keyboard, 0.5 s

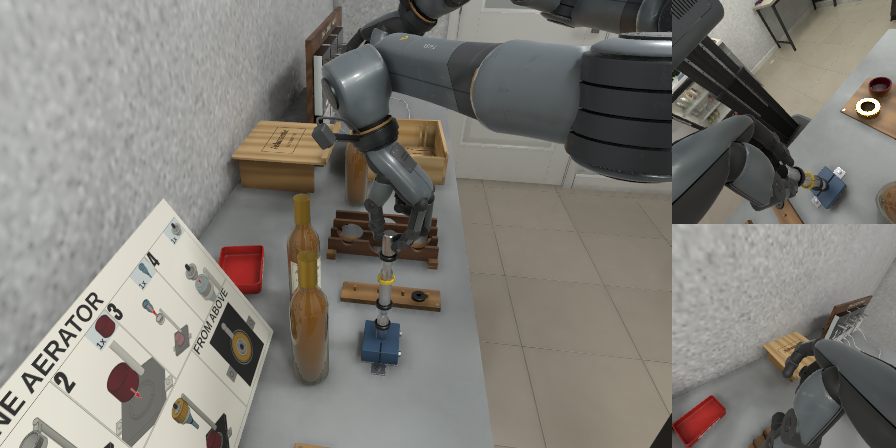R 38 235 814, -39 91 -15, -36 0 93, 28, tips 17 16 108, 27 77 109, 6 44 75, -13 40 67. L 80 384 560, -17 98 6, -91 -18 39, 12, tips 16 -32 123, 25 -62 125, 6 -60 124, -13 -40 66. Camera 616, 0 54 84, 100 -1 0

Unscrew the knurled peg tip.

L> d1 f1 q57 j1 x12 thumb 0 -6 -2 index 0 3 -1 middle 0 3 -1 ring 0 0 -4
